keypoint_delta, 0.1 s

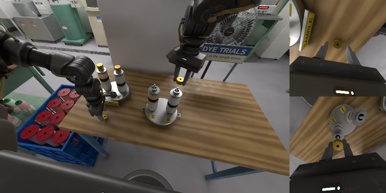R 147 296 350, 0 100 0, -76 0 65, 30. L -226 514 320, 0 100 0, 8 0 -100, 56. Base. Head 11 49. Camera 558, 0 75 66, 100 0 0

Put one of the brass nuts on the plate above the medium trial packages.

R500518499477501520522501481 L500500500 B500500500
